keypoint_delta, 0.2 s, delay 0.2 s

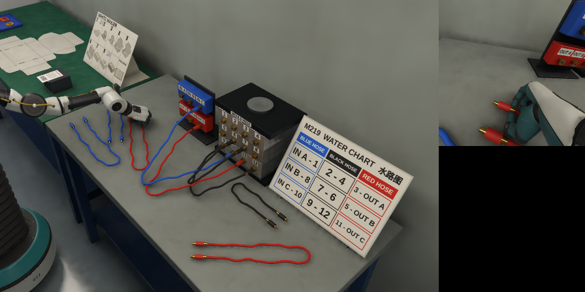R -355 1164 1596, -9 93 36, 97 0 23, 2, tips 18 34 106, 18 58 108, 6 43 74, -10 40 66, -21 39 59. Base. Camera 2010, 1 64 77, 100 -1 0

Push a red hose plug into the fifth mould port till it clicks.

R500501500504500501495500499t501513493i502487492m500500495r500500495l501501496 B500500500
